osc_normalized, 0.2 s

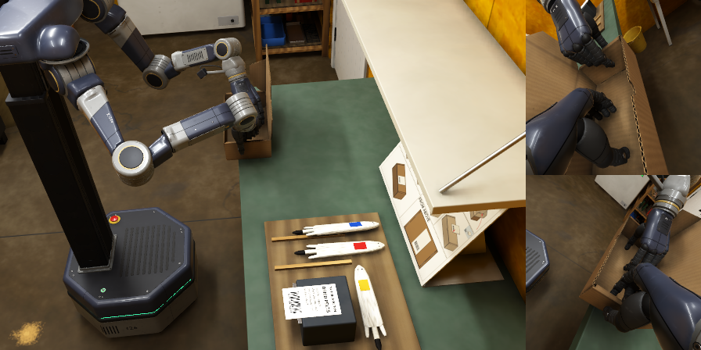R 491 -197 880, 0 -3 -100, 6 100 -3, 7, tips 15 33 123, 15 66 125, 7 44 69, -9 41 63, -21 40 57. L 513 -42 857, 9 1 -100, -26 96 -2, 62, tips 15 -8 124, 21 -85 125, 4 -85 125, -12 -86 121, -28 -88 109. Base. Camera 493 -1429 1870, 3 74 -67, 99 -9 -5

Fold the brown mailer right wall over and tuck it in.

[0.000, -0.002, 0.005, 0.020, -0.005, 0.000, 1.00, 0.003, 0.008, -0.005, 0.001, -0.010, -0.003, 0.000, 0.000, 0.000, 0.000, 0.000, 0.000, 0.000, 0.000, 0.000, 0.000, 0.000, 0.000, 0.000, 0.000, 0.000, -0.28, 0.000, 0.000, 0.000, 0.000, 0.000, 0.000, 0.000, 0.000, 0.000, 0.000, 0.000, 0.000, 0.000, 0.000, 0.000, 0.000, 0.000, 0.000]
